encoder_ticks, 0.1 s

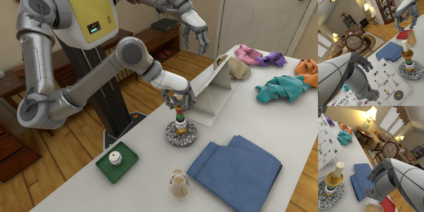R joints 38 46 -31 116 45 -82 30, 659 -223 1100, 2 -1 -100, 92 39 1, 26, tips 15 30 133, 25 72 135, 6 73 135, -11 43 71. L joints 49 38 -44 129 38 -98 58, 587 84 1144, 0 0 -100, -96 30 0, 67, tips 12 -9 134, 26 -93 135, 6 -93 135, -11 -44 72. Torso joints 864. Camera 848 -564 1492, -44 56 -70, 85 51 -12
2483,2573,1699,3368,2556,1120,2394,26,15,30,133,25,72,135,6,73,135,-11,43,71,2611,2479,1544,3513,2486,928,2711,67,12,-9,134,26,-93,135,6,-93,135,-11,-44,72,864

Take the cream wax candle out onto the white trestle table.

2521,2546,1684,3415,2556,1050,2457,29,14,28,134,25,73,136,6,74,136,-11,44,71,2611,2479,1544,3513,2485,928,2711,67,11,-9,134,26,-92,135,6,-93,135,-11,-44,72,864
